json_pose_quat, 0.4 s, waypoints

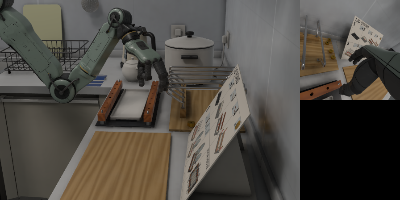R 642 -32 160, 6 -3 -100, 75 -66 6, 91, tips 20 3 149, 31 113 150, 8 113 150, -13 48 80. Base. Camera 793 -1322 583, -11 93 -35, 99 12 -1
{"arm": {"position": [0.642, -0.032, 0.160], "rotation": [0.026, 0.910, 0.414, 0.020], "gripper": 0.091, "thumb": [0.020, 0.003, 0.149], "index": [0.031, 0.113, 0.150], "middle": [0.008, 0.113, 0.150], "ring": [-0.013, 0.048, 0.080]}, "base": [0.000, 0.000, 0.000]}

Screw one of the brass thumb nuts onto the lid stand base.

{"arm": {"position": [0.707, -0.041, 0.168], "rotation": [0.020, 0.948, 0.318, 0.016], "gripper": 0.059, "thumb": [0.020, 0.020, 0.149], "index": [0.031, 0.096, 0.150], "middle": [0.008, 0.095, 0.150]}}
